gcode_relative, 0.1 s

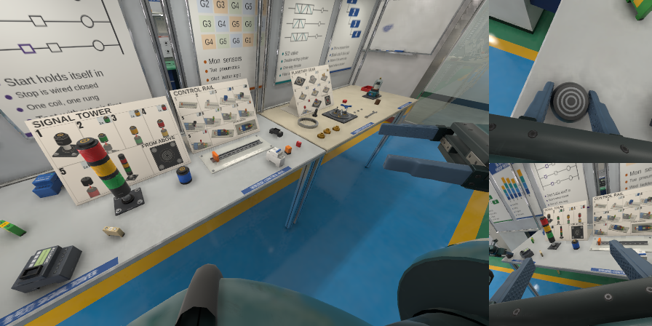R 285 -294 343, 65 74 -15, 75 -66 -4, 110. L 255 608 25, 53 30 -79, 50 -86 1, 49. Base. Camera 113 -17 489, 75 -15 -64, -19 -98 0

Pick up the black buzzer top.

T2 G91 G1 X1.2 Y-1.3 Z9.1 A0.0 B0.0 C0.0 S38.8
